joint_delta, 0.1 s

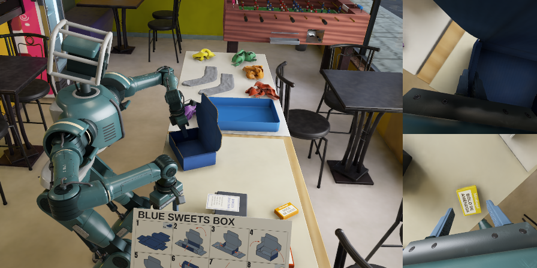R joints 103 68 -101 113 -84 90 -103, 411 -312 72, 0 0 -100, -53 -85 0, 71. L joints 82 59 -79 134 74 -98 101, 374 227 56, 23 12 -97, 48 -88 0, 9. Torso joints 276. Base. Camera 626 -1171 964, -10 84 -54, 99 14 3

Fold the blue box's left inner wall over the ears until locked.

R500500500502497499504500 L494508498508495499520517 B500500500
